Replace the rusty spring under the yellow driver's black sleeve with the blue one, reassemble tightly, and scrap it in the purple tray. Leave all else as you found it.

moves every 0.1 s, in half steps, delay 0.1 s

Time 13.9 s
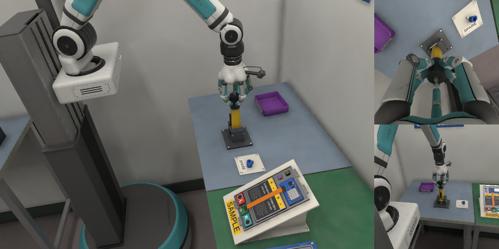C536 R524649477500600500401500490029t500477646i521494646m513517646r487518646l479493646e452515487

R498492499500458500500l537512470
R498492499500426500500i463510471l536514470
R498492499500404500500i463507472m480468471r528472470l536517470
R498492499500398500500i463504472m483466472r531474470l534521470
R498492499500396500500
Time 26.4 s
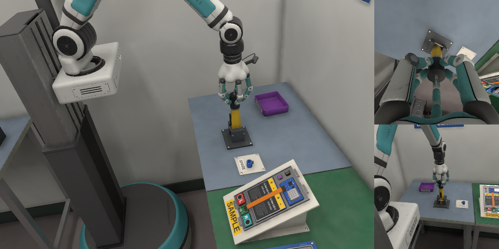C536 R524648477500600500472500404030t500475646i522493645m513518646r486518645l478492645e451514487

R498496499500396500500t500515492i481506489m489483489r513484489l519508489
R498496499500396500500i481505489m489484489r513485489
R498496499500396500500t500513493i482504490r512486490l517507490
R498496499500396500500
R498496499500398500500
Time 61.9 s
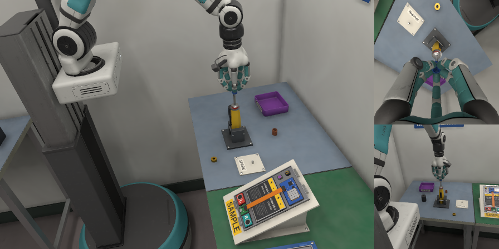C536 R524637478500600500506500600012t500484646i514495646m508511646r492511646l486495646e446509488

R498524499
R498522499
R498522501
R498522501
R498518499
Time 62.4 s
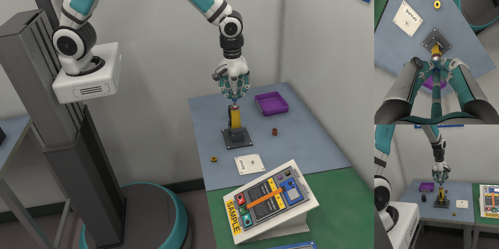C536 R524644478500600500506500600012t500484646i514495646m508511646r492511646l486495646e449512487

R498514499t500516491i480508487m490481487r513483487l522504486
Rt500506497i493503496m496493496r505494496l508501496
Rt500499500i500500499m500501500r499500500l500499500
Ri500500499r499500500
Rt500500499i500500499m500500499r500500499l500500499
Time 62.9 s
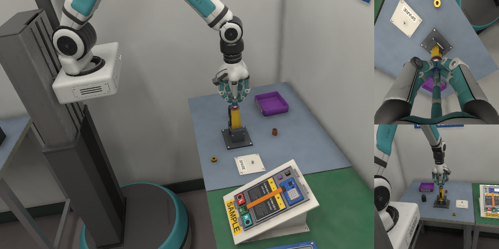C536 R524648478500600500506500600015t500483647i516495646m509512647r491512647l485495647e451514487

Rt500500499m501500499r500500499l500500499
Rt500498499i502499500m502502499r499502499l498499499
Rt500493500i506498500m505507500r495507500l493498500
Rt500493500i507498500r495507500l493498500
Rt500496501i505499501l495499501
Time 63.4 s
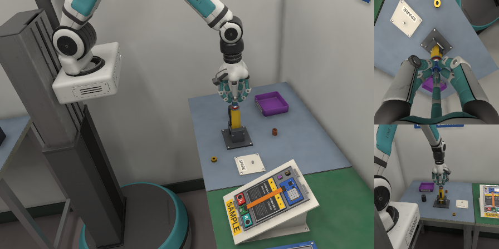C536 R524647478500600500506500600022t500479646i518494646m511515646r489514646l482494646e451514487

Rt500500501r499502501
hold
Rt500501500l501500500
Rl501500500
hold
R498492499
R498466499500498500500
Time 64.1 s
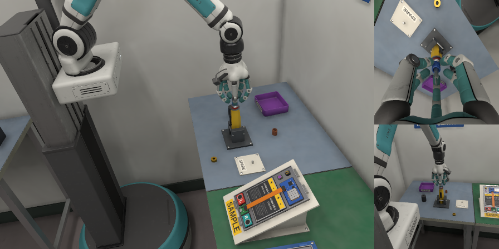C536 R524647478500600500506500600032t500476647i523493647m514520647r486519647l477493647e451514487

R498436499500494500500
R497412497500492500500
R491404490500492500500t500498500i501500500m501501500r499501500l498500500
R475424472500492500500t500495500i504498500m503504500r497504500l495498500
R457456452500492500500t500492500i507497500m505506500r495507500l492498500
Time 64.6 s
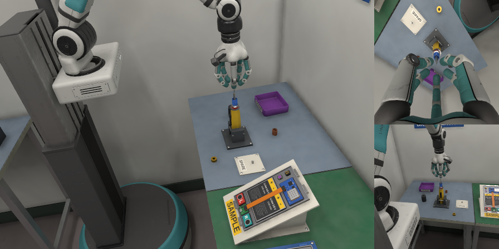C536 R523628476501600499500501600033t500475647i524493647m515520647r486520647l477493647e442506488

R444492435501492502500i506498500m504505500l494498500
R438522426501490502500
R441552429500490500500
R448572440500492500500
R458588454500492500500
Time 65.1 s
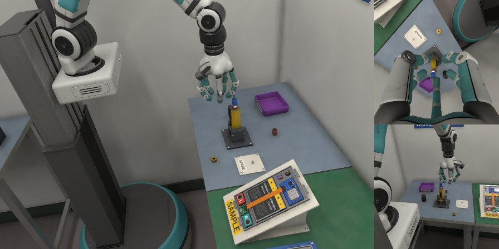C536 R508633458500600500492500600048t500468647i530490647m519526647r481526647l470490647e434503482

R467596464500490500500
R476602474498490501500
R482604480498492499500
R486606485499492498500
R489604491500492500500
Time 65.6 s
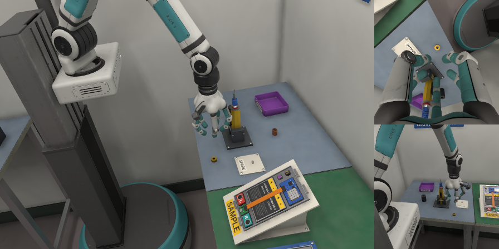C536 R501661450500600500483500599048t500468647i530490647m519526647r481526647l470490647e446512473

R493598496498492501500
R495586497498490499500
R496560499499490498500
R498532499499492498500
R498514501499494498500
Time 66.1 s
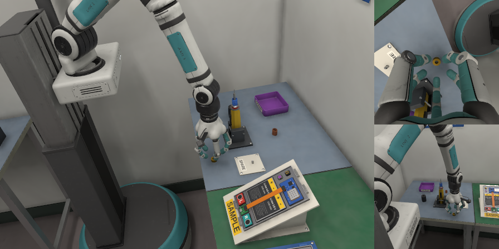C536 R500684449500600500475500597048t500468647i530490647m519526647r481526647l470490647e459528466

R498504501500496500500
R498500501500498500500
hold
R498498501
hold
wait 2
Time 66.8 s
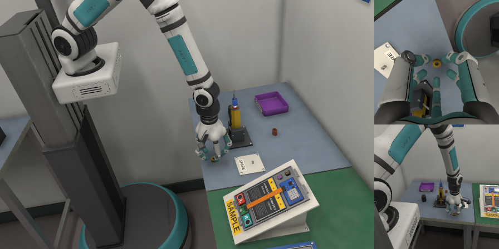C536 R500685449500600500472500596048t500468647i530490647m519526647r481526647l470490647e460530466

R498514501t500504500i496501500m498497500r503496500l504501500
R498530501t500505500i495502500m497496500r504495500l505502500
R498530501t500505500i495502500l505502500
R500520500t500505500i495502500m497496500r504495500l506502500
R498510501t500505500i495501500m497496500r504495500l506501500
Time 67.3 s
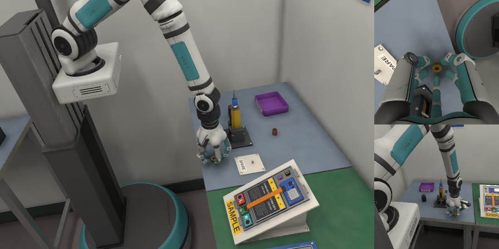C536 R500690449500600500472500596038t500473647i526492647m516522647r484522647l474492647e462534465

Rt500505500i495501500m497496500r504495500l506501500
Rt500505500i495502500m497496500r503495500l506502500
Rt500505500i495502500m497496500r504495500l506502500
Rt500505500i494502500m497496500r504495500l506502500
Rt500505500i494502500m497496500r504495500l506502500
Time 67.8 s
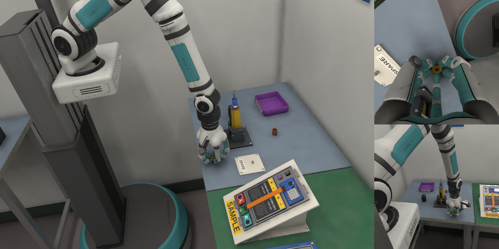C536 R500691449500600500472500596023t500481647i519494647m512517647r489515647l483494647e463535465

Rt500505500i499500499m497496500r501498499l506502499
Rt500502499i495501498m498497499r503496498l504502498
Rt500506496i489503494m494492495r506491494l510503494
Rt500510494i484505491m491488491r510486491l515504491
Rt500511494i483506490m490487490r510485490l517505490
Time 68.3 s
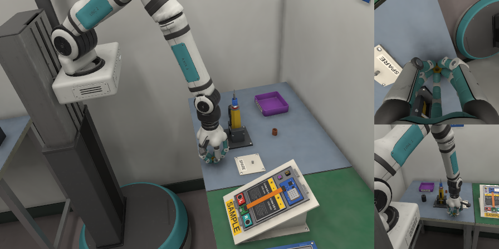C536 R500691449500600500472500596018t500484647i517495647m511514647r491513647l486495647e463535465

Rr510486490l516505490
R496496501500498500500
R498470501500496500500i483505491m491488492r511488491
R500438500500494500500i483504491
R501412502500492500500
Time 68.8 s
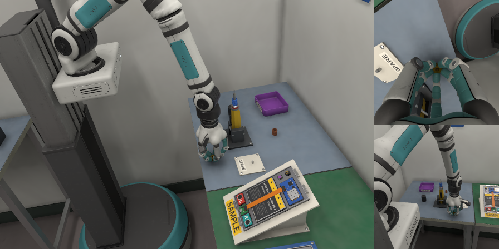C536 R500687449500600500470500595016t500484647i517495647m510514646r491512647l486495647e462533465

R501398504500488500500
R504392507500488500500
R507392510500488500500
R510392514501488502500
R515394517501488502500
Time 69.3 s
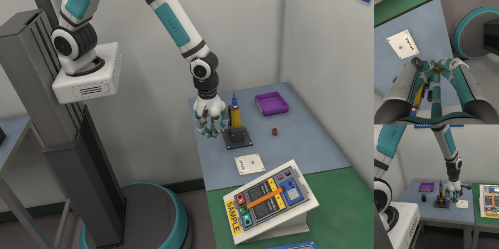C536 R501659451501600500460501592016t500484647i517495647m510514646r491512647l486495647e448514472

R521398523500488500500
R526402532500486500500
R535410544502486501500
R546422554502488501500
R555444563500488500500t500511494i483504490m492487492r511489491l514506491
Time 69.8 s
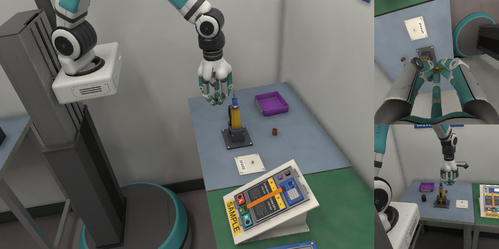C536 R509632460500600500449500586016t500484647i517495647m510514646r491512647l486495647e435504481

R559466571500488500500
R556496567500488500500
R544518554502488499500
R525526530502488499500
R507522510501488498500i483507490m490489491r508487492l515503491
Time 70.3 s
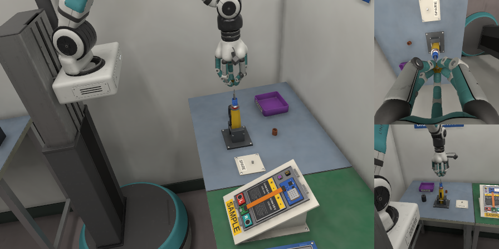C536 R524629477499600500439500579017t500484646i516493647m512513647r493513647l486497647e441506488

R500512500501490498500i484508490m489489491l515501491
R497506497500492500500
hold
hold
hold
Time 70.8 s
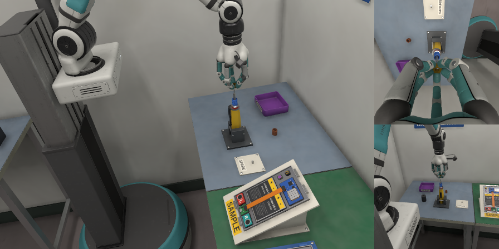C536 R524632478500600500434500575016t500484646i516495647m510514646r491512647l486495646e444508488

hold
R498512499
R498526499
R498528499i483504490m492487492r511489491l514505492
R498522499
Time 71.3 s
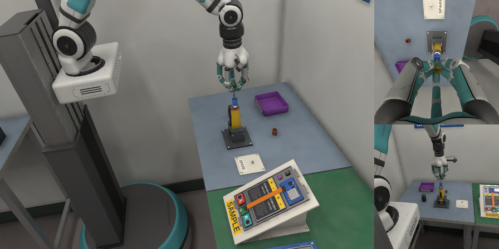C536 R524636478500600500434500575016t500484646i517496647m510514646r490512647l486494646e445509488

R498518499
R498520499
R498520501
R498520501
R498516499
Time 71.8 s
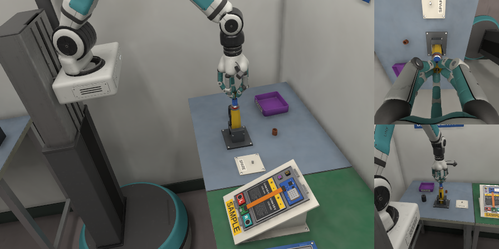C536 R524642478500600500434500575016t500484646i516495647m510514646r491512647l486495647e448511487

R498512499t500508495i487503493m494491494r509492494l511504494
Rt500503499i495501498m498497498r503497498l504502498
Rt500499500i501500500m500501500r499500500l499500500
Rr499500500
Rt500499500m500500499
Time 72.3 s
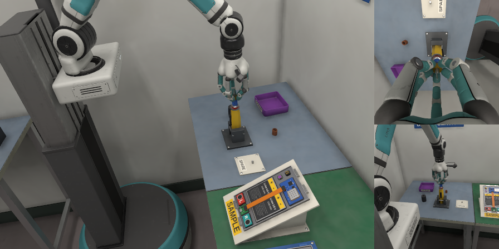C536 R524644478500600500434500575019t500483647i518495647m511515647r490513647l485495647e450513487

Ri500500499m501500499r500501499l500499499
Rt500497499i503499499m502502499r499502499l498499499
Rt500493499i506498499m504506500r495507499l492497499
Rt500493500i506497500l492498500
Rm502503501r497505501
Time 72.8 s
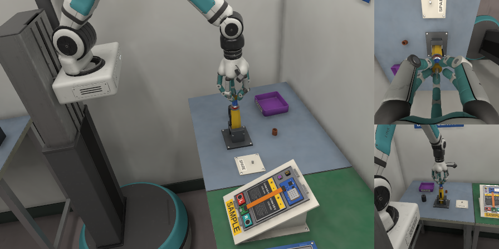C536 R524644478500600500434500575029t500478646i522494646m514519646r487517646l481493646e450513487

Ri501499501r499502501
hold
Ri499500500
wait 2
R498468499500498500500t500501500
R498436501500494500500
R496414507500490500500
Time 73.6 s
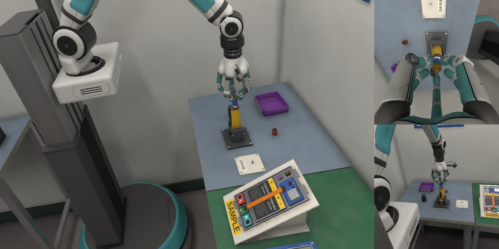C536 R524642478500600500433500574035t500475647i524492647m515521647r485520647l476492646e448511487

R497412519500488500500t500498500i502500500m501501500r499501500l498500500
R498438546500488500500t500494500i505499500m503504500r497504500l495499500
R500474575500488500500t500491500i508498500m505507500r495507500l492498500
R501508591501488502500t500490500i510497500m506508500r494508500l490497500
R500532596502488499500
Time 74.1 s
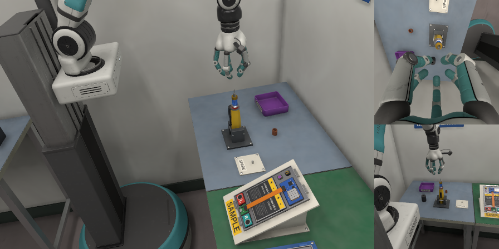C536 R524624488500600499426501567043t500470647i528491647m517524647r483524647l472491646e440505492

R499558585502488499500
R497576569500488500500
R498590551500488500500
R498598538502488499500
R499602525502488499500
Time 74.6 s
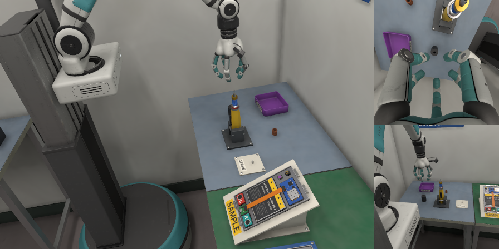C536 R525642509500600499418500558057t500463647i535489647m522530647r478529647l465489646e449512501

R499604517501486498500
R498596509501486498500
R497584503502488499500
R498558501500488500500
R498532499499488498500
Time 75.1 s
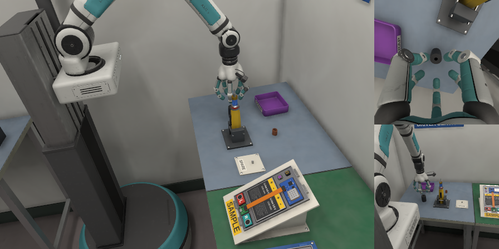C536 R525669514499600500412500547058t500463647i535489647m522530647r478529647l465489646e463526505

R498514499501490498500
R497504497502494499500
R499500496500498500500
R499498498
hold
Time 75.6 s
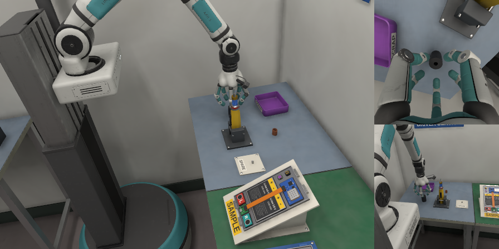C536 R525674514500600500408500540058t500463647i535489647m522530647r478529647l465489646e465529505

hold
R499514498
R500530500t500502500i498501500m499499500r502498500l501500500
R500540500t500505500i494502500m497496500r504495500l504501500
R500542500t500505500
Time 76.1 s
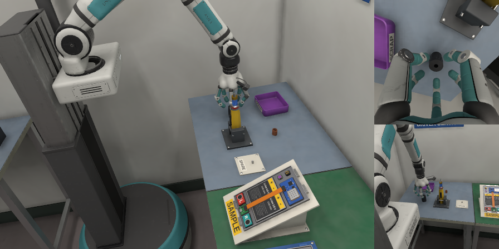C536 R525678515500600500409500540057t500463647i535489647m522530647r479529647l465489646e466532506

R498536499t500505500i494501500m497496500r504495500l504502500
R499524498t500505500i494502500m497496500r504495500l504502500
R499510498t500505500i494502500m497496500r504495500l504502500
Rt500505500i494502499m497496500r504495499l505501500
Rt500505500i494502499m497496500r504495499l505501500
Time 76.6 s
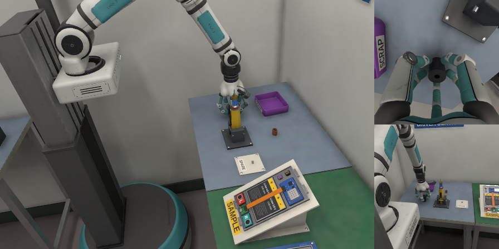C536 R525686515500600500409500540040t500472647i526492647m517524647r484522647l471491646e470538506

Rt500505500i497501500m497496500r501499500l505501500
Rt500505500i499500500m497496500l505502500
R498500499t500500499i500500499m497495500l505502500
Rt500499499m500499499r501499499l505502500
Rt500505498i494502497m497495497r504494497l504501498
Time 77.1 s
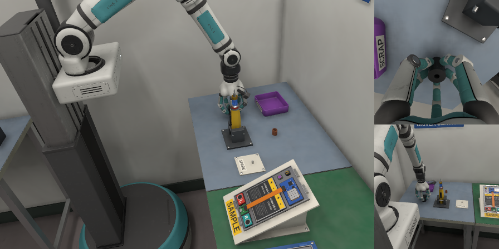C536 R525686515500600500409500540033t500476647i524492647m514520648r485521648l477493647e470538506

Rt500512496i486505494m491489493r508488494l511504494
Rt500516493i480507490m487484490r512484490l517506490
R499494498
R499468498m488483490r512484490
R499436496i481505490m489483489r512483489l517506490
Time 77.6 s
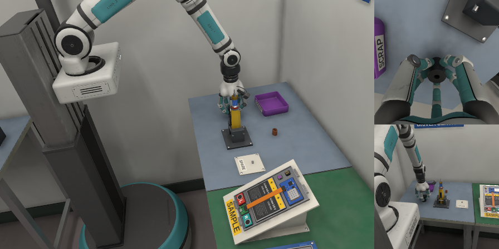C536 R525686515500600500409500540030t500478646i522494646m513519647r486519647l479493646e470538506

R498408494
R498394492
R499390490t500516492i479505489m487481488r513482488l519507489
R500390484
R499392473
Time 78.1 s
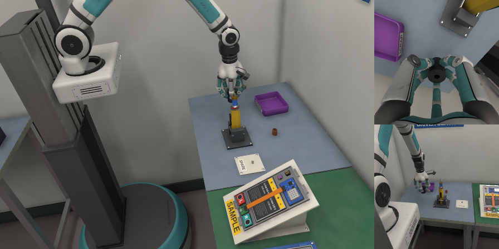C536 R525662514501600500409501540030t500478647i522493646m513519647r486519647l479493646e459522504

R497396466
R497402451
R497412437
R496428420
R497448407
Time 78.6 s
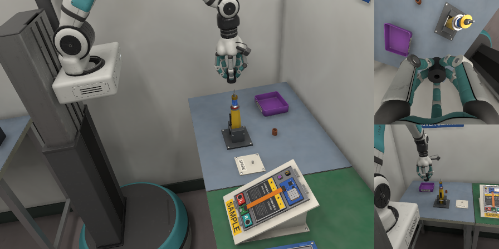C536 R525634502501600500409500540029t500478647i522493646m513519647r487519647l479493646e445508497

R496470405
R497486414
R497496438
R498500463
R497498482
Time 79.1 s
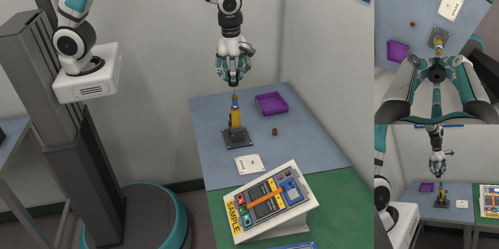C536 R524627480500600500409500540029t500478647i522493646m513519647r487519647l479493646e441506489

R498498492
hold
hold
hold
R498514501
R498532499
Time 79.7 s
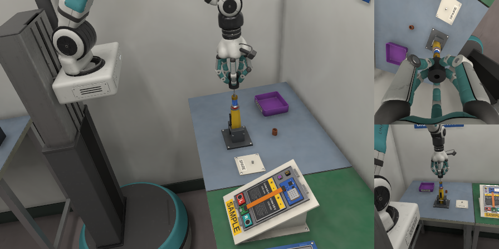C536 R524627477500600500409500540029t500478647i522493646m513519647r487519647l479493646e441506488

R498540499
R498538499
R498538499
R498538499
R498534499
